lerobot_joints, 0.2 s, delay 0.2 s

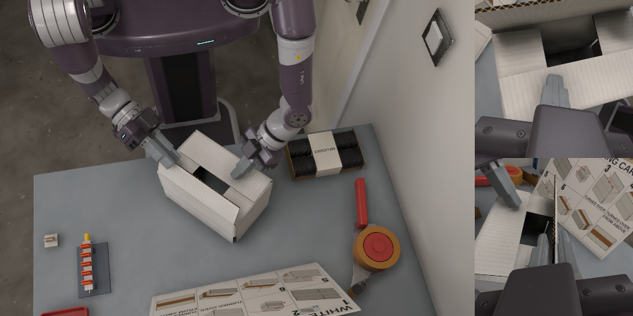R joints -2 36 26 133 -34 -80 -36, 433 -53 232, 72 58 -38, 69 -59 42, 15. L joints 6 27 38 94 -103 -38 36, 471 95 181, 23 -58 -78, -93 -36 0, 0. Torso joints 792. Base. Camera 895 4 1205, -41 9 -91, 18 98 1
{"right_j1.pos": -1.8, "right_j2.pos": 36.2, "right_j3.pos": 26.1, "right_j4.pos": 133.1, "right_j5.pos": -34.4, "right_j6.pos": -80.3, "right_j7.pos": -36.0, "right_grip.pos": 16, "left_j1.pos": 5.7, "left_j2.pos": 26.9, "left_j3.pos": 37.5, "left_j4.pos": 93.7, "left_j5.pos": -102.9, "left_j6.pos": -38.0, "left_j7.pos": 35.5, "left_grip.pos": 0, "t1.pos": 792.3, "forward.pos": 0.0, "left.pos": 0.0, "turn_left.pos": 0.0}

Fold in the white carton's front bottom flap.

{"right_j1.pos": 4.5, "right_j2.pos": 35.8, "right_j3.pos": 9.8, "right_j4.pos": 120.1, "right_j5.pos": -76.3, "right_j6.pos": -52.6, "right_j7.pos": -7.0, "right_grip.pos": 8, "left_j1.pos": 5.6, "left_j2.pos": 27.3, "left_j3.pos": 38.9, "left_j4.pos": 92.3, "left_j5.pos": -102.7, "left_j6.pos": -37.2, "left_j7.pos": 35.3, "left_grip.pos": 0, "t1.pos": 793.6, "forward.pos": -0.1, "left.pos": 0.1, "turn_left.pos": 0.0}
